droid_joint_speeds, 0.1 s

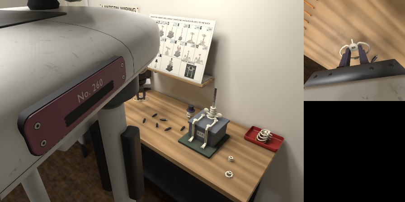R joints -54 98 103 91 97 69 -65, 838 121 887, 24 11 -96, 44 -90 1, 24. Torso joints 662. Base. Camera -151 -328 1482, 81 31 -50, 35 -94 -2

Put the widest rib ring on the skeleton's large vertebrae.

[0.03, 0.21, -0.20, 0.25, -0.16, 0.15, -0.01, 0.86, 0.000, 0.000, 0.000, 0.00]
